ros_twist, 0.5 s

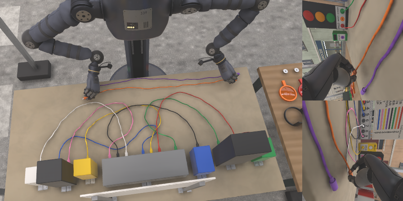R 296 -302 31, 33 -66 -68, 92 37 8, 0, tips 14 36 124, 17 59 125, 7 44 71, -10 40 64, -21 39 57. L 274 516 35, 10 73 -67, -100 5 -8, 0, tips 11 -36 124, 16 -58 125, 6 -44 70, -10 -40 62, -21 -39 56. Base. Camera 867 -47 1274, -38 6 -92, 11 99 2

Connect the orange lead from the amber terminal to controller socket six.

right_twist: {linear: {x: 0.149, y: 0.065, z: 0.069}, angular: {x: -0.09, y: 0.03, z: 0.42}}
right_gripper: {position: 0.000}
right_thumb: {thumb_x: 0.001, thumb_y: -0.002, thumb_z: 0.001}
right_index: {index_x: 0.000, index_y: 0.003, index_z: 0.001}
right_middle: {middle_x: 0.000, middle_y: 0.000, middle_z: -0.009}
right_ring: {ring_x: 0.000, ring_y: 0.000, ring_z: -0.008}
right_little: {little_x: -0.001, little_y: 0.002, little_z: -0.006}
left_twist: {linear: {x: 0.089, y: -0.041, z: 0.072}, angular: {x: 0.20, y: -0.08, z: -0.63}}
left_gripper: {position: 0.000}
left_thumb: {thumb_x: 0.001, thumb_y: 0.006, thumb_z: 0.003}
left_index: {index_x: 0.000, index_y: -0.005, index_z: 0.002}
left_middle: {middle_x: 0.000, middle_y: 0.000, middle_z: -0.009}
left_ring: {ring_x: 0.000, ring_y: -0.002, ring_z: -0.008}
left_little: {little_x: -0.002, little_y: -0.002, little_z: -0.006}
cmd_vel: {linear: {x: 0.000, y: 0.000}, angular: {z: 0.000}}
